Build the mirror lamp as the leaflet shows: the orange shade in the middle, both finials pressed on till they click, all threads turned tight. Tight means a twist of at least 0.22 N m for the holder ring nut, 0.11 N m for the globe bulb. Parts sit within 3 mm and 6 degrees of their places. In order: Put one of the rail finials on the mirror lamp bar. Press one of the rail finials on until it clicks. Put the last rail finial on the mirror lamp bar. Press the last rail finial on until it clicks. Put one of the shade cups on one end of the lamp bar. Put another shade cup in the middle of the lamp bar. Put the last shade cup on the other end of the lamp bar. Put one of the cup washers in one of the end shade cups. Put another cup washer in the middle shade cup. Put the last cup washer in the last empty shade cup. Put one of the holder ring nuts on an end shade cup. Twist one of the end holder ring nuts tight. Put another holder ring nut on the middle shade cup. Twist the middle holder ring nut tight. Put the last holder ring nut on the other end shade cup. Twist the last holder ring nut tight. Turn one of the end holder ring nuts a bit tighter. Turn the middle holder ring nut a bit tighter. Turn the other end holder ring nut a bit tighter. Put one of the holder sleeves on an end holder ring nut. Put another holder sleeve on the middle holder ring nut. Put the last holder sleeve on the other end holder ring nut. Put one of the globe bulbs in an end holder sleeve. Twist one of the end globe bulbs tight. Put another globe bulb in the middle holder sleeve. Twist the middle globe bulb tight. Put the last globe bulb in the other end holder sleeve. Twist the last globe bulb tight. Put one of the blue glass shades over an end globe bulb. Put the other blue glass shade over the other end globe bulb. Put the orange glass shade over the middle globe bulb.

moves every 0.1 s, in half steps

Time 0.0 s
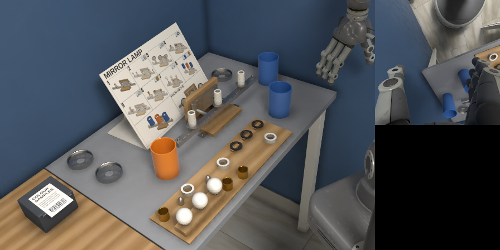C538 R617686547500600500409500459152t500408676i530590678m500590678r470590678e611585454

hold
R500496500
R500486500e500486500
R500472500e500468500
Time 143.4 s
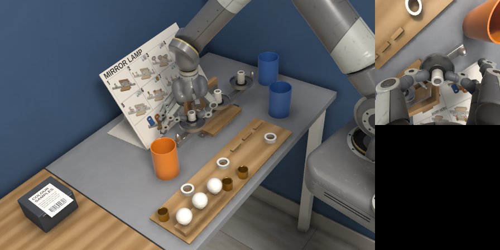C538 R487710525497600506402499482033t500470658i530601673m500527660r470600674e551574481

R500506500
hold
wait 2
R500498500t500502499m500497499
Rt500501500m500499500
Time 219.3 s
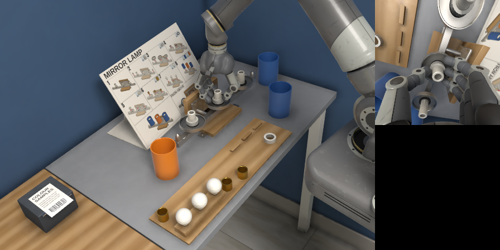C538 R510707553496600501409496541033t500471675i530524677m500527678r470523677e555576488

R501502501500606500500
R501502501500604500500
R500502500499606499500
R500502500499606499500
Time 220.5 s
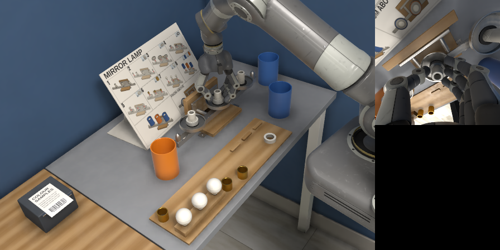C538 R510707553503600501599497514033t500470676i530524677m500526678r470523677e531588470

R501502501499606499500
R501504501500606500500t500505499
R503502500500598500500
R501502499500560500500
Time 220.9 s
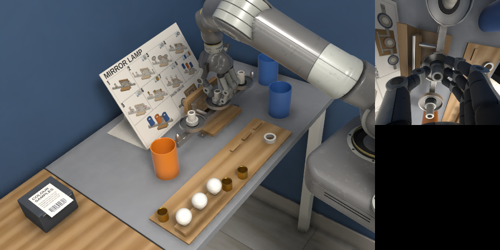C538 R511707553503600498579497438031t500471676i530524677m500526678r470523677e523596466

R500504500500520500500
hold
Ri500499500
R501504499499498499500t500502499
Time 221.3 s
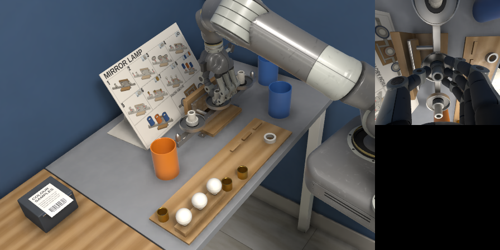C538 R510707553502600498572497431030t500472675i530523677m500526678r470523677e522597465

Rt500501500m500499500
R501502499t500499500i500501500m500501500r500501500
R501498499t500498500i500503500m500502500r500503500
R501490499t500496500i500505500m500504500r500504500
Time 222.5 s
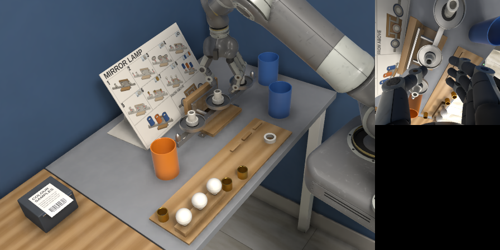C538 R517692548503600500597497476048t500463675i530535678m500535678r470535678e534581461

R552530456499418499500
R559542449500420500500
R566548445500420500500
R568548443500418500500
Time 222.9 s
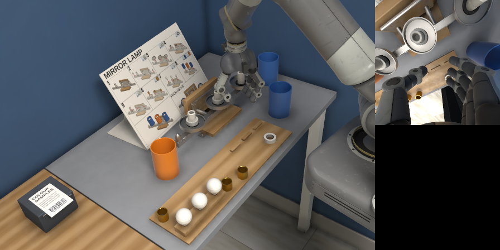C538 R530701537502600502592497538048t500463675i530535678m500535678r470535678e545570461

R568550443500418500500
R568550443500420500500
R565548446499424499500
R558544450499430499500
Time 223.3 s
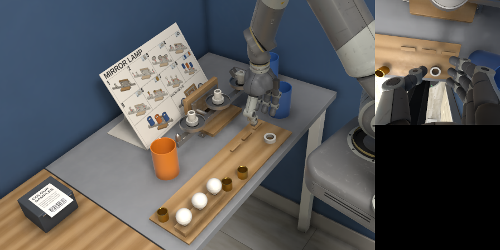C538 R544712525501600503552497585048t500463675i530535678m500535678r470535678e557564465

R543538464500448500500
R526530478500468500500
R513522490499484499500
R504514496
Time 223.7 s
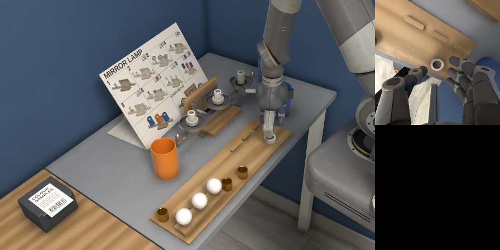C538 R551719519501600503526497597048t500463675i530535678m500535678r470535678e560564470

R500506500500500500500
hold
hold
R500500500
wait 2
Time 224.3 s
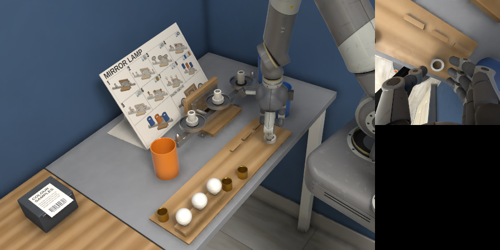C538 R551720519501600503526497597048t500463675i530535678m500535678r470535678e560564470

R500512500
R501526501
R500532503
R500530503
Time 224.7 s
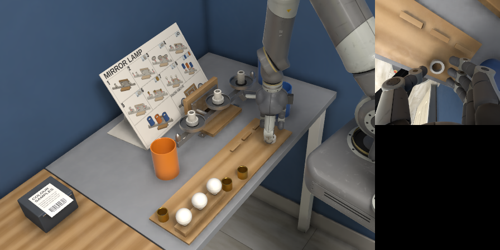C538 R551725520501600503526497597048t500463675i530535678m500535678r470535678e558567474

R500522500
R500512500
hold
R501502499
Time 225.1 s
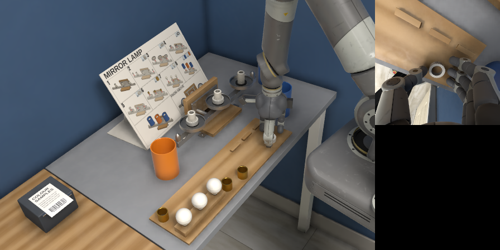C538 R551728520501600503526497597048t500463675i530535678m500535678r470535678e557569477

hold
R500500500
Rt500503500i500496500m500496500r500496500
Rt500506500i500494500m500494500r500494500
Rt500503500i500499500m500498500r500498500
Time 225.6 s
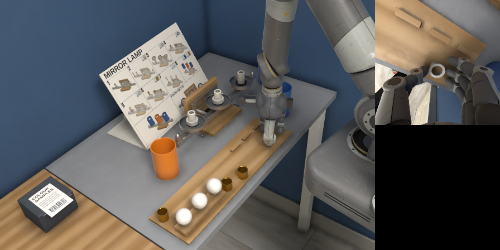C538 R551728519500600503526497597041t500467675i530531678m500531678r470531678e557569478

Rt500506499i500498499m500497499r500497499
Rt500505499i500498499m500497499r500497499
Rt500505499
Ri500498500
Ri500498500m500497499
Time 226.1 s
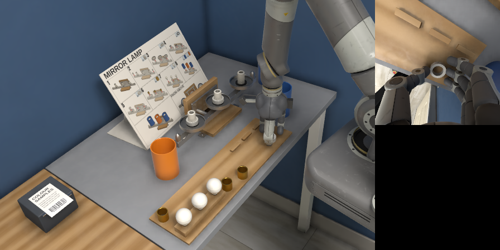C538 R551728519501600503526497597037t500470675i530529677m500530678r470529677e557569478

Rt500503500m500496500
hold
R500498500i500499500r500499500
R500490500t500504499m500496499r500498500
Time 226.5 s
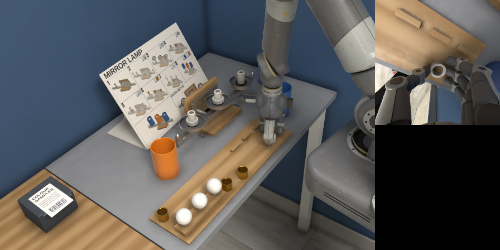C538 R551728519501600503526497597036t500471675i530528677m500530678r470528677e557569477

R500478500i500499500m500495499
R501460499i500499500
R499444501500496500500r500499500
R497440511499484499500
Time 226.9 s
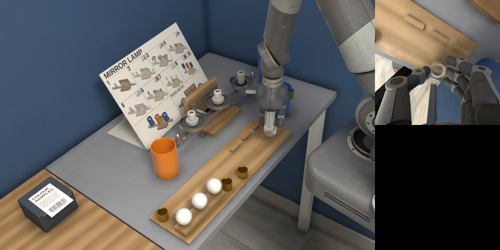C538 R551718520500600503523497597036t500471675i530527677m500530678r470526677e561564470

R492446527499468499500
R488458548500442500500
R483468563500422500500
R480470572499412499500
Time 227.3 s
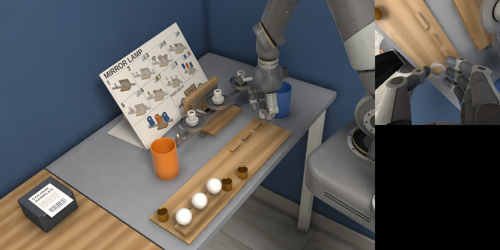C538 R548708531499600503474497597036t500471675i530527677m500530678r470526677e567561471

R479470573499408499500
R479470573500408500500
R480470575501408501500
R480470575501408501500e510516540
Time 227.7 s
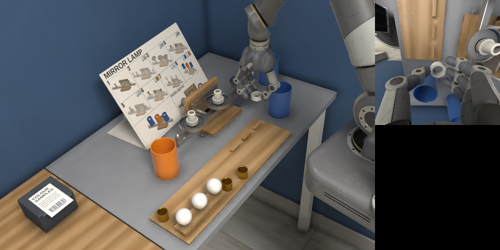C538 R544702546498600502422498563036t500471675i530527677m500530678r470526677e571563480

R479472573500408500500
R479470573500408500500
R480470575500408500500
R480470575500408500500
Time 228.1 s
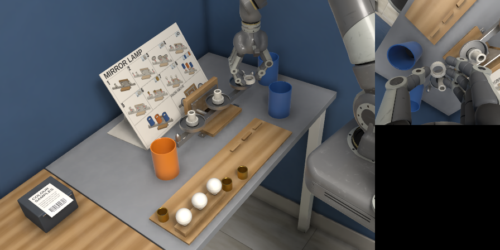C538 R539695564498600499401498487036t500471675i530527677m500530678r470526677e573568490

R479472573501410501500
R480474566501416501500
R483476558500426500500
R486486544500442500500
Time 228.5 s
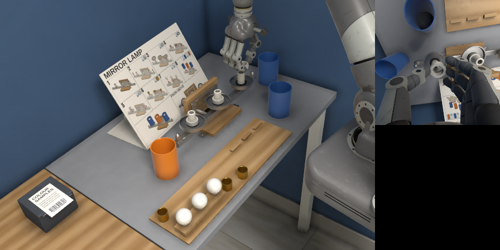C538 R534689578499600498426498433036t500471675i530527677m500530678r470526677e575575500

R491498531501460501500
R495514515501480501500
R498528504
R497528500
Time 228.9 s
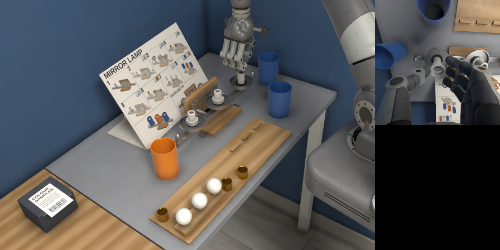C538 R534692581498600498436497423036t500471675i530527677m500530678r470526677e575579504

R500518500
hold
hold
hold
hold
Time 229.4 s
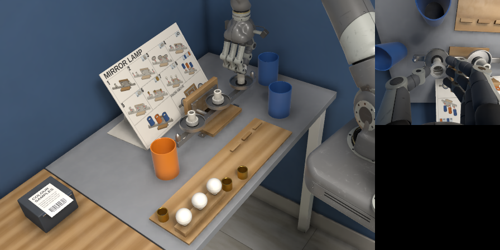C538 R534695581498600498436497424036t500471675i530527677m500530678r470526677e575580505

hold
R499506501
R499514501
R499518501
R500518500
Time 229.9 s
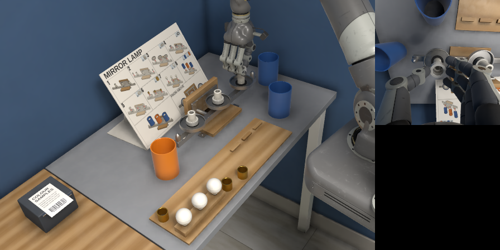C538 R533697582498600498436497424036t500471675i530527677m500530678r470526677e575581506

R501514499
R500510500
R500504500
hold
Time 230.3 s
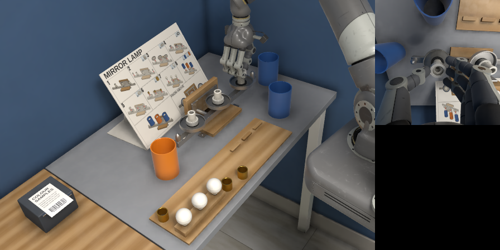C538 R533700582498600498436497424036t500471675i530527677m500530678r470526677e574582507

hold
hold
R500512500t500504499i500499500m500494498r500499500
R500524500t500507499i500497500m500492498r500498500
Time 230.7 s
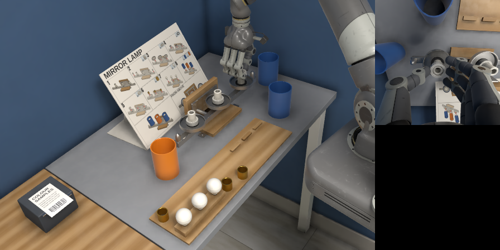C538 R533701582498600498436497424035t500471675i530526677m500530678r470526677e574582507

R500528500t500507498
R500526500499498501500t500507498r500498500
R500520500t500508498i500498500m500491498r500498500
R500512500500502500500
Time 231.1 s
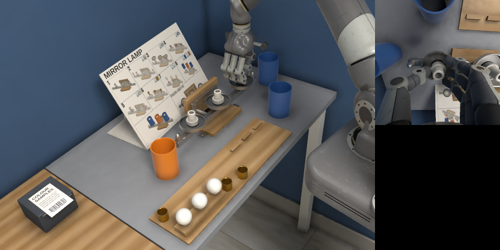C538 R534706582498600497436497423035t500472675i530524677m500530678r470523677e574585509

R499504499500516500500
R499500499500536500500
R499502499500566500500
R499502499500594500500e469494480
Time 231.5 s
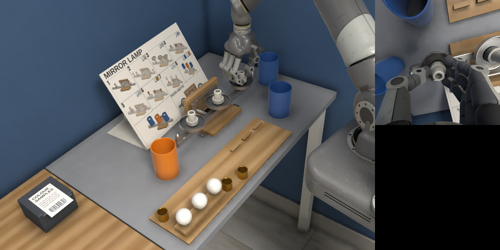C538 R534707582497600498412497453035t500472675i530523677m500530678r470523677e572585508

R499502499500604500500
R499504499500606500500
R497502500500608500500
R497502500500608500500
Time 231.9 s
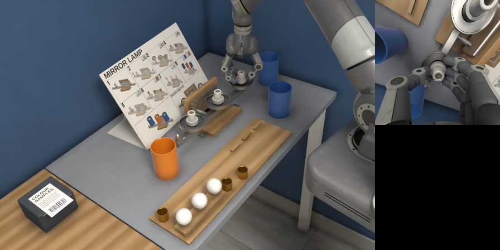C538 R534707581496600500403497524034t500472675i530523677m500530678r470523677e565584504

R497504500501606499500
R496502501501606499500
R497502503500608500500
R497502503500608500500e452514479
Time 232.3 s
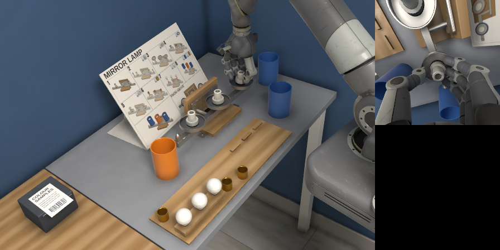C538 R534707581498600503452497588034t500471675i530523677m500529678r470523677e556585499

R497502503500608500500
R498502504501606499500
R498502504501606499500
R498502504501608499500
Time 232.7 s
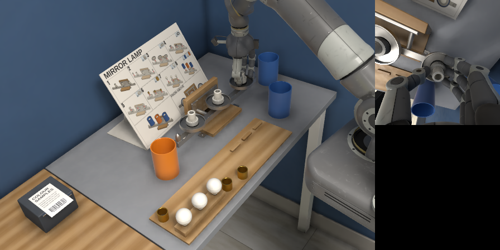C538 R533707581501600503542497591034t500471675i530523677m500529678r470523677e546589495

R501502504500608500500
R501502504500606500500
R501502504501606499500e458538485
R501502504501608499500
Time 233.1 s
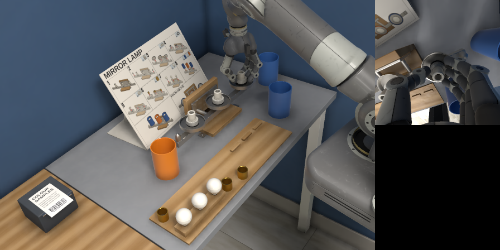C538 R533707581503600501591497540034t500471675i530523677m500529678r470523677e537596491

R503502503500608500500
R503502503500608500500
R503502503500606500500
R504502502500606500500
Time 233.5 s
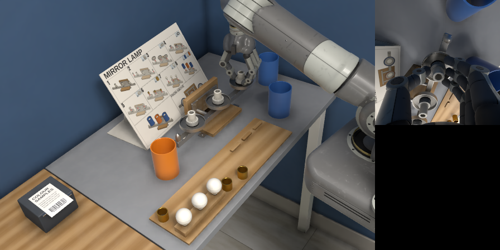C538 R533707581502600498587497450034t500472675i530523677m500529678r470523677e531604490

R504502502499608499500e470548495
R503502500499600499500
R503502500500560500500
R503500500500520500500
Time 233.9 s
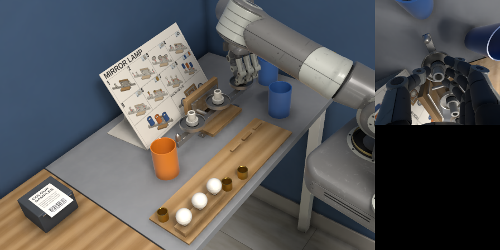C538 R533707582501600497545497411035t500472675i530523677m500530678r470523677e526612489

hold
hold
R501498499500496500500t500506499m500493499r500499500
R501498499500490500500t500502500m500498500
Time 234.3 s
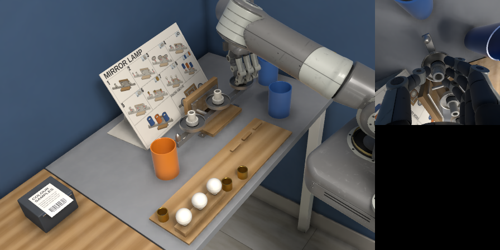C538 R533707582501600497546497411035t500471676i530523677m500530678r470522677e526612489

R500498497500476500500t500499500i500501500m500501500r500501500
R500498497500456500500t500498500i500503500m500502500r500503500
R500498497500430500500t500497499i500504500m500504499r500505500
R501500499500406500500t500497499i500504500r500505500
